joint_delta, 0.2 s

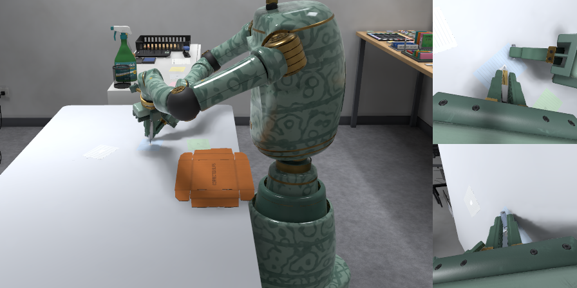R joints 62 41 -85 114 33 -60 153, 516 -75 781, 61 40 -69, -48 -51 -72, 10. L joints 79 22 -82 95 93 -79 37, 507 -14 821, 10 -38 -92, -84 -53 13, 12. Torso joints 255. Base. Camera 307 1592 1405, -2 -93 -37, -100 2 0

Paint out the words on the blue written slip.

R501498499497502499499491 L499509501505502501495488 B500500500
